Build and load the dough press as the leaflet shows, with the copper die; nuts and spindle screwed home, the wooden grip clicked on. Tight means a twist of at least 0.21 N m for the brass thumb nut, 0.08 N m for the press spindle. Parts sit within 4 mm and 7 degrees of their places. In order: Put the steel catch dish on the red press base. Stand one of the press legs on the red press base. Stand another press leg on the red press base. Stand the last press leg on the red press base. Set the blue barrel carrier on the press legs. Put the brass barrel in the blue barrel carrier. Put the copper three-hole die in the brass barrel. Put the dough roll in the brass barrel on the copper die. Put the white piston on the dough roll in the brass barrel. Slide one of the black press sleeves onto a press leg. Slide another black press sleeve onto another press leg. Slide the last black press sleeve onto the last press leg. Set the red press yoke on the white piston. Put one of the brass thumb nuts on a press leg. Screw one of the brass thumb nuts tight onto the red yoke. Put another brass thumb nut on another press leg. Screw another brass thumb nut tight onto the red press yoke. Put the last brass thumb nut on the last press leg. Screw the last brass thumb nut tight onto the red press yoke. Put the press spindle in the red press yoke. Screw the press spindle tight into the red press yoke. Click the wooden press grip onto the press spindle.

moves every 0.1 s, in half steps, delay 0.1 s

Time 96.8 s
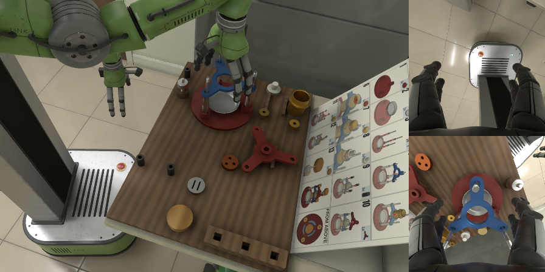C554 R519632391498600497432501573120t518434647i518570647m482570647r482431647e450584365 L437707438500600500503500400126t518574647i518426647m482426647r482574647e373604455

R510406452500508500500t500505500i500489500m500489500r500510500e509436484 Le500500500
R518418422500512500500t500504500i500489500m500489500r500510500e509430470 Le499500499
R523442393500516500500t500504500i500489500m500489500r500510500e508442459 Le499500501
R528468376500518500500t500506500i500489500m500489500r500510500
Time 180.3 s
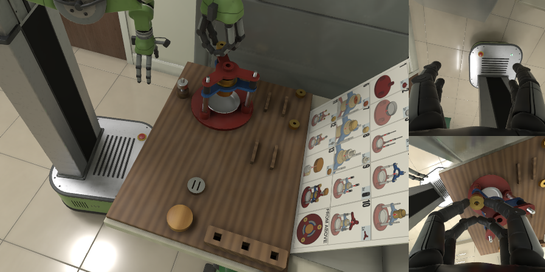C554 R516622407500600500583500445022t518481646i518519646m482507642r482494642e444585398 L457707480500600500489500401126t518574647i518426647m482426647r482574647e396605505

R501498499500484500500t500503499i500496499m500499500r500501500
R503498497500466500500t500499500i500501500m500501500r500499500
R506498497500444500500t500499500i500501500m500501500r500499500
R511498497500414500500t500498500i500502500m500502500r500498500
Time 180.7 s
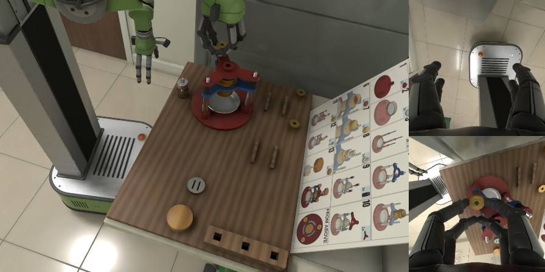C554 R517622407500600500589500455024t518480647i518521646m482508643r482494643e444584398 L457707480500600500489500401126t518574647i518426647m482426647r482574647e396605505

R514498497500390500500t500498500i500502500m500503500r500497500
R516498501500378500500t500496500i500504500m500504500r500496500
R516500507500376500500i500502500m500506501r500494501
R515500511501374499500t500499500m500509503r500489503e507472504 Le500498500
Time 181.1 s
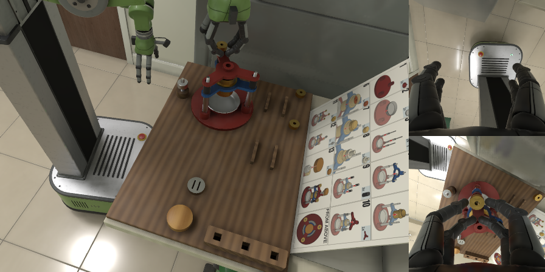C554 R520622407500600500593501536031t518477647i518524647m482511643r482490643e447579398 L457707480500600500489500401126t518574647i518426647m482426647r482574647e396605505

R512498514501374499500i500499500m500510503r500489503
R508498515500374500500m500508503r500491503
R503498517500376500500m500506501r500494501
R499498518500376500500
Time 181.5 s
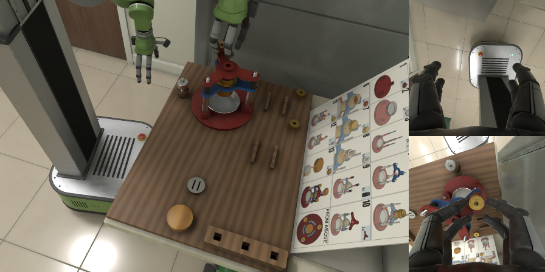C554 R523622409500600500540500592032t518476647i518524647m482520646r482480646e448575399 L457707480500600500489500401126t518574647i518426647m482426647r482574647e396605505

R495498517501374499500m500502500r500498500
R492498517501374499500e493500504 Le501500499
R488498516500376500500e493508504
R485500513500374500500e490508505
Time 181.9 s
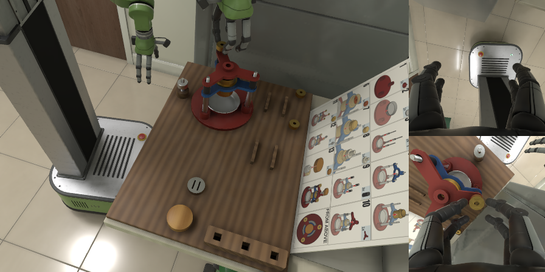C554 R522622413500600500454500589031t518476647i518523646m482523646r482477646e448572400 L457707480500600500489500401126t518574647i518426647m482426647r482574647e396605505

R481500509500374500500e487506502
R479500505500376500500e484508499
R479498502500376500500e484508499
R480498498500374500500e484508496
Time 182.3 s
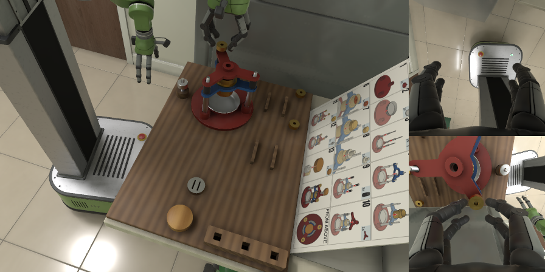C554 R519622415500600500402500519031t518476647i518523646m482523646r482477646e445573400 L457707480500600500489500401126t518574647i518426647m482426647r482574647e396605505

R481498494500374500500e484510496 Le500500500
R483500489500374500500e486510495
R483500486500374500500e486506495
R488498483500374500500e490508493 Le500498500
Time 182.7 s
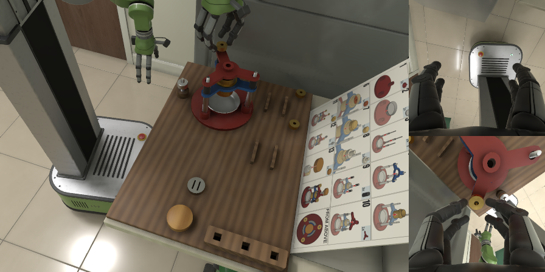C554 R516622414500600500424500435031t518476647i518523646m482523646r482477646e442575399 L457706480500600500489500401126t518574647i518426647m482426647r482574647e395605505

R492498482500376500500e494504495
R496500480500374500500e497498494
R499500483500382500500e498496496
R500500489500424500500
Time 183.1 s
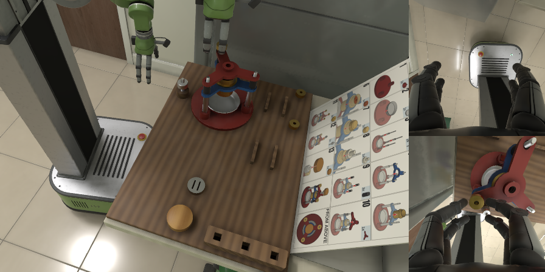C554 R514622411500600500503500400031t518476647i518523646m482523646r482477646e440576398 L457706480500600500489500401126t518574647i518426647m482426647r482574647e396604505

R500500494500470500500
hold
hold
Rt500503500i500497500m500498500r500502500
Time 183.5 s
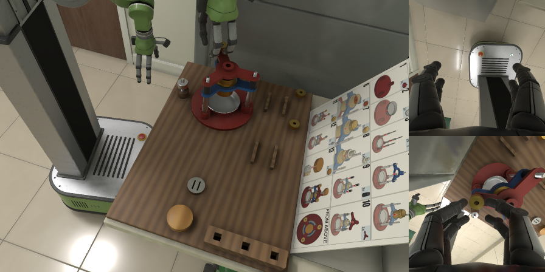C554 R514622409500600500536500407030t518477647i518523646m482523646r482477646e440576398 L457707480500600500489500401126t518574647i518426647m482426647r482574647e396604505

Rt500505500i500495500m500496500r500504500
R497498500500502500500t500505500
Rt500505500i500495500m500496500r500504500
R497500500500504500500t500500499i500500499m500496501r500504501
R499500501500512500500t500511496i500485495m500487496r500512496
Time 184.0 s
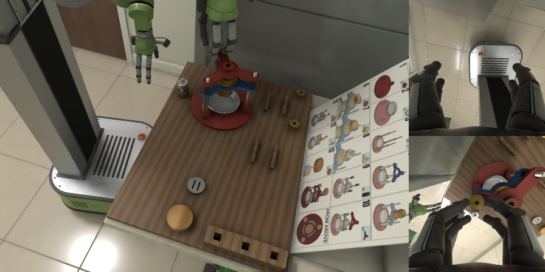C554 R514622409500600500536500407025t518480647i518521647m482519646r482481646e440576398 L457707480500600500489500401126t518574647i518426647m482426647r482574647e396604505

R499500504500534500500t500520491i500471487m500475488r500525488
R497498509500560500500t500524489i500466483m500472484r500528484
R498498514500590500500t500521491i500470486m500483491r500517491
R501498517500612500500i500472488m500488495r500512495
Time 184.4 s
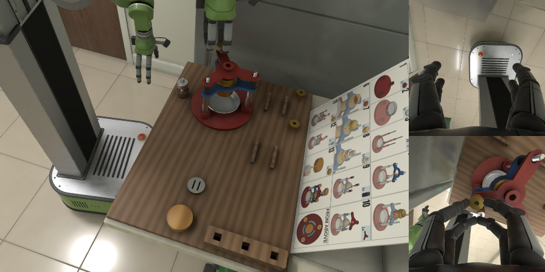C554 R514622411500600500505500400021t518482646i518519646m482505641r482495641e440577398 L457707480500600500489500401126t518574647i518426647m482426647r482574647e396604505

R503498517500624500500t500519492i500474489m500490496r500510496
R508498515500626500500t500518493i500475490m500492497r500508497
R512498514500626500500t500517494i500477491m500493497r500507497e517506508
R513498509500626500500t500515495i500478492m500494498r500506498e517498508
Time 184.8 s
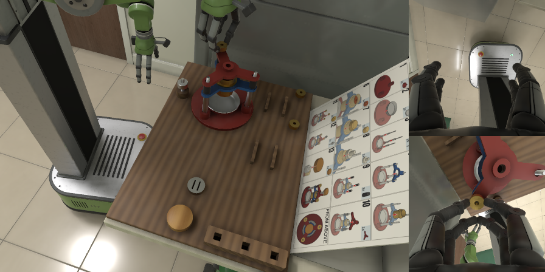C554 R516622414500600500427500432022t518482646i518519646m482506642r482494642e443581400 L457707480500600500489500401126t518574647i518426647m482426647r482574647e396604505

R514498505500624500500t500514495i500480492m500495498r500504498e517496505
R516500501500624500500t500513495i500482493m500497499r500502499e519498504
R515500498500626500500t501511496i500484495m500500499r500501500e517500502
R515500495499626499500t501510497i500486496m500501501r500499501e516502501
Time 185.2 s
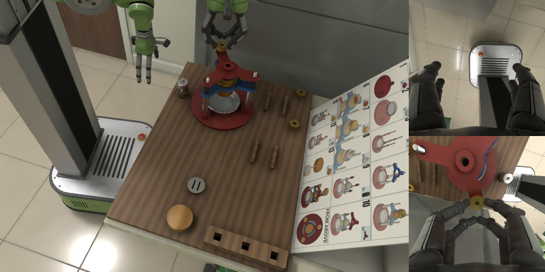C554 R519622415500600500401500514022t518481647i518519647m482506642r482493642e447581400 L457707480500600500489500401126t518574647i518426647m482426647r482574647e396604505

R514498491500626500500t501509497i500487496m500502501r500498501e514504499 Le499502501
R511500485500626500500t500509497i500487496m500502501e511502497
R508500483500626500500t500509497i500489496m500502500r500498500e507500496
R504500481500624500500t500508498m500503501r500497501e503500494
